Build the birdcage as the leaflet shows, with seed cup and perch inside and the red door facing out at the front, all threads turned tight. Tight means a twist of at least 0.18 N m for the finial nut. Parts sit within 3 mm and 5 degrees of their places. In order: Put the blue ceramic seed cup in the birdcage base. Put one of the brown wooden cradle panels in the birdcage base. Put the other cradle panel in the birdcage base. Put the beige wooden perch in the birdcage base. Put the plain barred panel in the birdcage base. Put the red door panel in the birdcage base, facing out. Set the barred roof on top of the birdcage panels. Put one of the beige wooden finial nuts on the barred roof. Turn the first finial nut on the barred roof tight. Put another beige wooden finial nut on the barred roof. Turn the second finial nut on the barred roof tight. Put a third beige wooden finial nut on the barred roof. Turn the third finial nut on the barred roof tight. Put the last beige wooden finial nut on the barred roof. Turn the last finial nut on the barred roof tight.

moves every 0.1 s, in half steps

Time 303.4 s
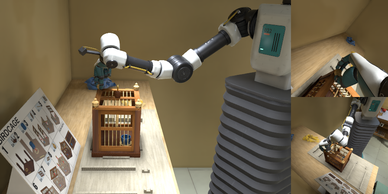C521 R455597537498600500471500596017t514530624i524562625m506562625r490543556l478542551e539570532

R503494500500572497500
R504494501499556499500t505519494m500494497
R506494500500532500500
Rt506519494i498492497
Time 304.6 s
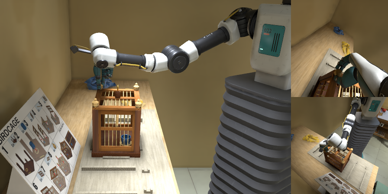C521 R455597537499600500496500600021t514528624i524564625m506564625r490543556l478542551e535562529

R506498500501420499500i500504500
R506498500500406500500t500498500
R504496499500394500500
R504496499500386500500r500498502l500499502
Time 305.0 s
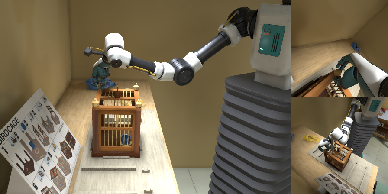C521 R455597537500600500438500578028t514525624i524568625m506568625r490543556l478542551e543578540

R504496499500384500500i500501500m500501500r500497504l500499503
R503496497500384500500m501501500r500498507l501498506
R501496499500384500500i500501500l500499504
R503496497500384500500t501500500r500500503l500500503
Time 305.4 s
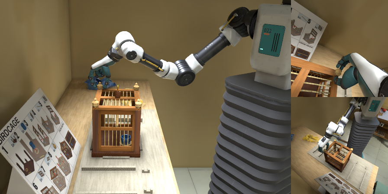C521 R455597537500600501400500508029t514525624i524569625m506569625r490541562l478540556e548583561

R504496499499386499500r500500502l500500502
R504494499499390499500r500500502
R501494499497396500500r500500502
R501496499497400500500r500500502l501500501
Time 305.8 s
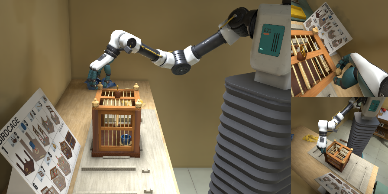C521 R456597537500600502423501437029t515525624i524569625m507569625r490541565l478540558e545574578

R500496500497402497500
R500496500499410499500
R501494499499418499500l500499501
R504496499500426500500
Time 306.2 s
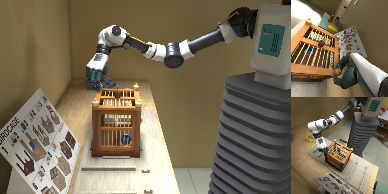C521 R455597538500600501475501403029t515525624i524569625m507569625r490540566l479539559e536565571

R504494499500434500500
R506494497500456500500
hold
R506496500500496500500
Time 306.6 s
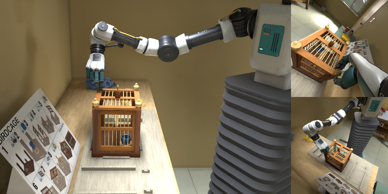C521 R455597537500600500507500400029t515525624i524569625m507569625r490540566l479539560e529556561

hold
hold
Rt500505500i500496500m500496500
R504496499500504500500
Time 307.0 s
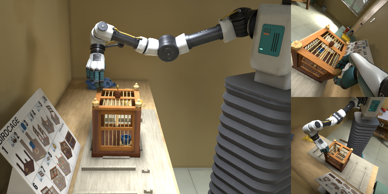C521 R455597537500600500508500400027t515526624i524568625m507568625r490540566l479539560e529556561

R504496499500506500500i500496500m500496500
R506496500500510500500t500499500
R506496500501526501500t501510498i499496499m500497499r500500499l500500499
R504496501501544501500t502524492i498490497m499491496r500500497l501500498
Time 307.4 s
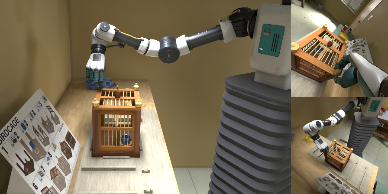C521 R455597537500600500498500400021t515529624i524564625m507564625r490540566l478539559e531559564

R504496501500566500500t504535485i497484494m499484493l501500497
R503494500499584501500t504532485i498483493r500500497
R503494497499594501500t504531486i497482493m499485493r500500497l501501497
R503494497499596501500t504529487i497482494m499486494r500500497
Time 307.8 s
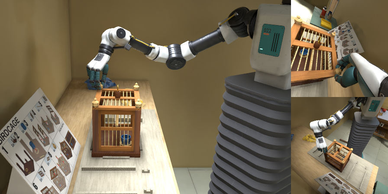C521 R455597538500600501447501415015t515533623i524564625m506562624r490540562l479539556e541569577

R503494497499598501500t503527489i497484495m500488495r500500497l500500498
R501496496500604500500t503524491i498486496m501490496r500500497l500500498
R501496496500608500500t502521492i498488496m501492497l500500498
R500496497500612500500t502517494i498491497m500494498r500501497l500501498
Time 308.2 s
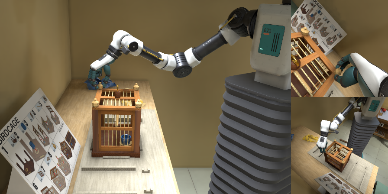C521 R456597537500600500404500471016t515532624i525563625m506562624r490540559l479540553e548579573

R501496499500612500500t502514495i498492497m500495498
R501496499501612499500t502513496i498493498m500496498l500501499
R501496499501612499500t502512497m500497499r500501499l500501499
R501496499501612499500t502517495i498491497m500495498
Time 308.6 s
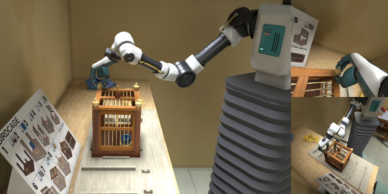C521 R456597537500600499411500546017t514530624i524563625m506562624r490541557l478541552e547583551

R503496500501612499500t503520494i498490497m500494498r499501499l500501499
R503496500501610499500i498491497r499502499
R503496500501602499500t504519494m500495498
R503494500503588497500t504518494i498492497r500501500
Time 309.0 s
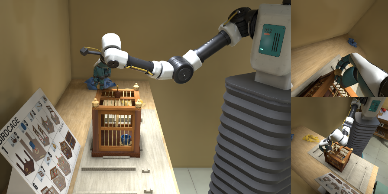C521 R455597537499600499466500594016t513530624i524562625m506562624r490543556l478542551e539572533

R503494500500576497500t504517494
R504494501500566497500t505517495i498493498m501495498
R504494501501542499500
Rt506520493i498491497m500494497
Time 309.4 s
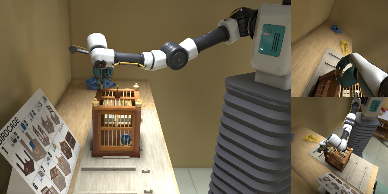C521 R455597537500600500509500600017t513530624i524563625m506562624r490543556l478542551e532556526

Rm500494498
R504494501499500499500t506519494
Rt505520494
hold
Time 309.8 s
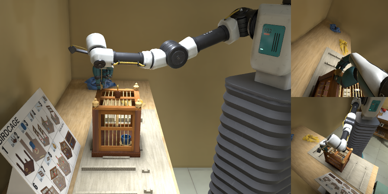C521 R455597537499600500511500599017t514531624i524563625m506562625r490543556l478542551e532556526

hold
Rt505519494
Rt505518494i498491497
hold
Rt505517495i498492497m500495498
hold
Rt506516495
Rt506517495
hold
Rt505518494i499491497
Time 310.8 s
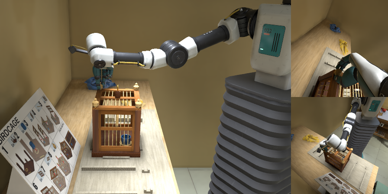C521 R455597537499600500511500599017t515530624i523563625m506562624r490543556l478542551e532556526

hold
hold
Rt505519494i498491497m500494498
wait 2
R504494501499490499500t503513496i499493498m500496498
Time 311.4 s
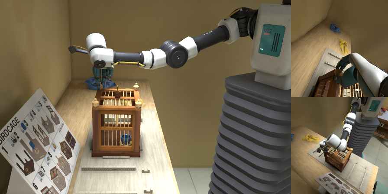C521 R455597537499600500511500599017t515531624i524563625m506562625r490543556l478542551e532556526

R504494501499478499500t501504499i500498499m500499499
R504496501500454500500t500499500i500501500m500501500
R503494500501434499500t500497500i500504500m500504500
R504496499501420499500t500496500i500506500m500505500
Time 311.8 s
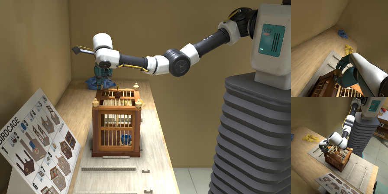C521 R455597537499600500482500598021t515528625i524564625m506564625r490543556l478542551e537567531

R506496500500408497500i500503500
R506498500500394500500m500502500
R506496500500388500500r500499502l500499501
R504496499500386500500t500499500i500501501m500501501r500498503l500498504
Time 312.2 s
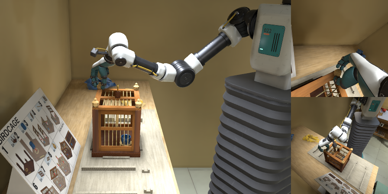C521 R455597538500600500423500564027t515525624i524567625m506568624r490543556l478542551e545581544

R503494497500386500500r500498507l501497504
R501496499500386500500i500501500r500500504l501499505
R503496497499386499500i500501500m501500500r500500503
R504496499499388499500r500500502l500500502
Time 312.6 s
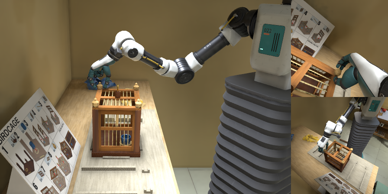C521 R455597538500600502400500490029t515525624i524569625m506569625r490542562l479539556e548581566

R504494499497390500500l500500502
R503494500496394499500r500500502
R501494499497400497500r500500502l501500502
R501494499499402499500
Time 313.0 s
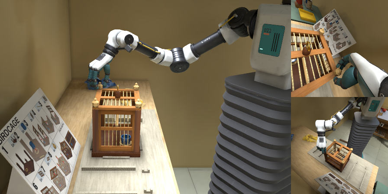C521 R456597538500600501434501425030t515524624i524569625m507569625r490541565l478539559e543572578

R501496499499408499500r500499501
R500496500499416499500r500499501
R501496499499422499500
R506494497499442501500
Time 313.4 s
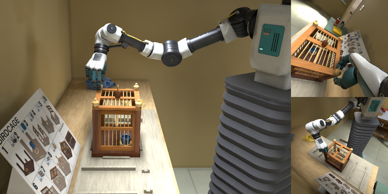C521 R455597538500600501488501401030t515524624i524569625m507569625r490540566l479539559e533561567

R506494497499470501500
hold
hold
hold
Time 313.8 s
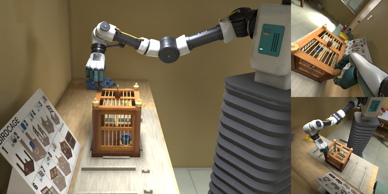C521 R455597537500600500501500400030t515524624i524569625m507569625r490540566l479539559e530558563

hold
Rt500501500i500498500m500499500
R506496497t500512500i500488500m500488500
R507496499t501509498i499495499m499496499r500500499
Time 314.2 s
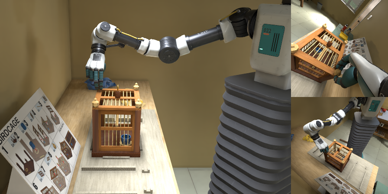C521 R455597537500600500501500400020t515529625i524563626m507563626r490540566l479539559e530558563

Rt500501500i499496500m500496500r500500501
R506498500t501510497i499494498m500494497r500500499
Rt503523492i498486496m499487495r500500497l500500498
Rt505536485i497481493m499482492
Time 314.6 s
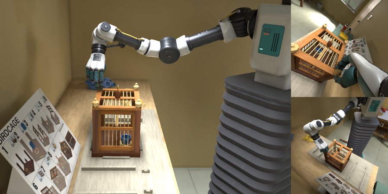C521 R455597537500600500501500400016t515530624i524561625m506562625r490540564l479539558e531559564

R504498499t505538483i497481492m499482491r500500497l501500497
R504498499500502500500r500500497
R506498497500506500500t504536483m499483492l501501498
R506498497500510500500r500500497l500500498
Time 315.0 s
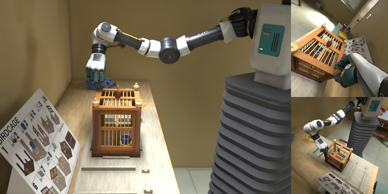C521 R455597537500600500498500400014t514531624i525560625m506561625r490540561l479540555e531559564

R506498497500514500500i495482493l500500498
R504496499500522500500r500501497l500500498
R504498499500536500500
R503498500501548501500t507535483r500501498l500501498
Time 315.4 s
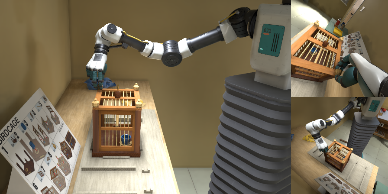C521 R456597537500600500479500402015t513532624i524561625m505562625r490541558l479540553e534563569

R504498499501554501500
R504498499500556500500
R503498497500556500500i496481492m500482491r499501499l500501499
R503498497500556500500
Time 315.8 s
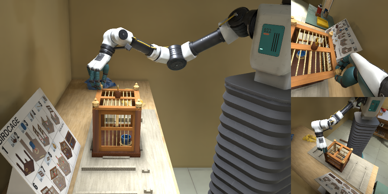C521 R456597537500600501444500417015t514532624i524561625m506562625r490542557l478541551e541569577

R503498497500556500500
R503498497499554501500r500501499
R501496499501536501500
hold
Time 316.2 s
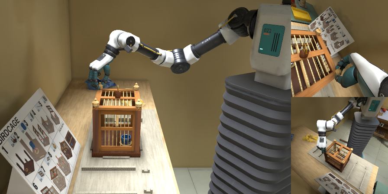C521 R456597537500600500422500438015t513532624i525561625m506562625r490542556l478541551e545574578

R501496499500502500500
hold
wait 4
R501498499
hold
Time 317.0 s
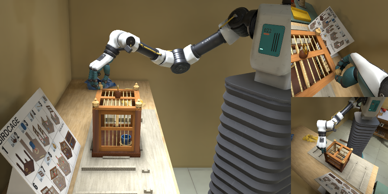C521 R456597537500600500422500438015t513532624i525561625m506562625r490543556l478541551e545574578

Rt509535483i496481492r500501500
hold
hold
R501498499500516500500
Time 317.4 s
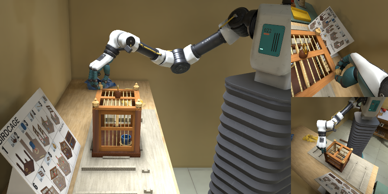C521 R456597537500600500421500438015t514532624i525561625m506562625r490543556l478541551e545574578

R501498499500532500500
R501498499501542501500
R501498499503540500500
R501498499501526499500
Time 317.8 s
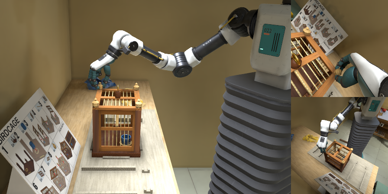C521 R456597537500600501408500460014t513532624i525560625m506562625r490543556l478541551e547578575

R501498499500512500500
hold
Rt511536483i495481492
hold
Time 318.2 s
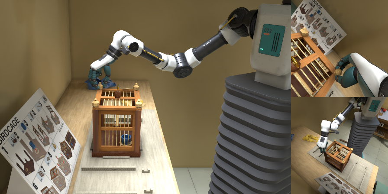C521 R456597537499600500407500463015t512531624i525560625m506562625r490543556l478541551e547578574

R501498501500512500500
R501498501500534500500
R503498500501538499500
R501498499501524499500
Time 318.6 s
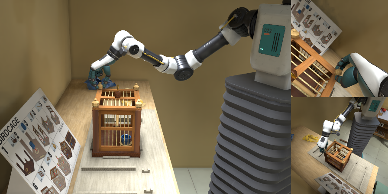C521 R456597537500600500402500480015t512531624i524560625m506562625r490543556l478541551e548580570

hold
hold
Rt510528489i497485494m499486493
R501496501501500501500t504510497i499495498m500495498
R501496501501498501500t500499500i500501500m500501500
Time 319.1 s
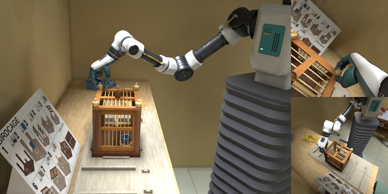C521 R456597537500600500402500481015t512531624i525560625m506562625r490543556l478541551e548580569

Rt500497500i499503500m500503500
R503496500500498500500t500496500i500505500m500505500
R504494499t502484500i500516500m500516500r500498503l500500503
R504476499500500500500t503479500i499523499m500519500r500499503l500499503
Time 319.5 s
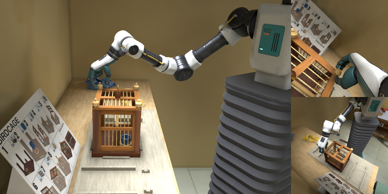C521 R455597537500600501402500480030t512524624i525568625m506570625r490543557l478541552e548580570

R506454497500502500500t503484500i499517500r500498506l501498506
R514440497499504501500t502493500i499507500
R528440495t501499500l500500503
R550446494497502500500r500500502l500500502
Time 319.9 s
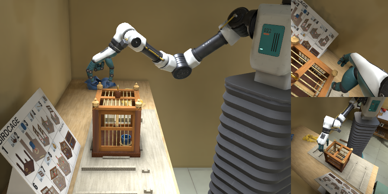C521 R458588537499600500402499482061t515509624i524585625m506584625r490541563l479540557e546578571

R567450491r500500502
R582452490500500497500r500500502
R591454487r500500502l500500501
R591456484
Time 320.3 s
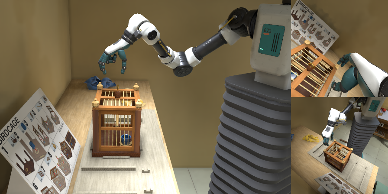C521 R473578535500600500402500482061t515509624i524585625m506584625r490541565l478539559e549577579

R588458484
R569464488501498499500
R548474492
R526484495
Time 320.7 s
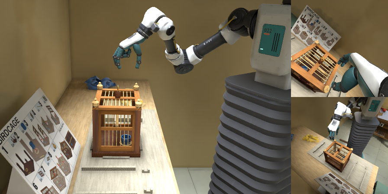C521 R487572533500600500402500482061t515509624i524585625m506584625r490541566l478539559e550576584

hold
hold
hold
hold
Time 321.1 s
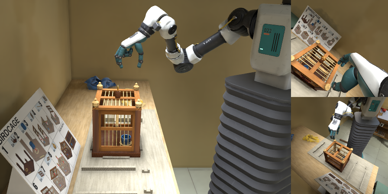C521 R488571533500600500402500481061t515509624i524585625m506584625r490541566l478539559e550575585

R501496496
R501496493
hold
hold
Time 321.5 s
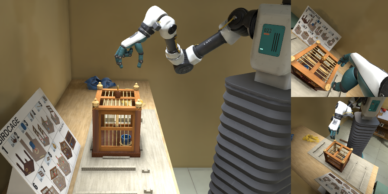C521 R488571533500600500402500481061t515509624i524585625m506584625r490541566l478539559e550576584

hold
hold
hold
hold
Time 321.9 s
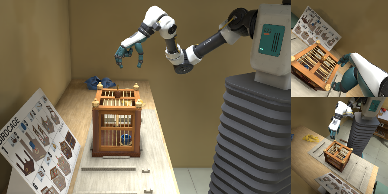C521 R488571533500600500402500481061t515509624i524585625m506584625r490541566l478539559e550576584

hold
hold
hold
hold
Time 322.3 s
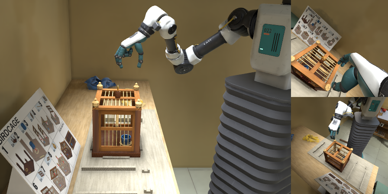C521 R488571533500600500402500481061t515509624i524585625m506584625r490541566l478539559e550576584

done
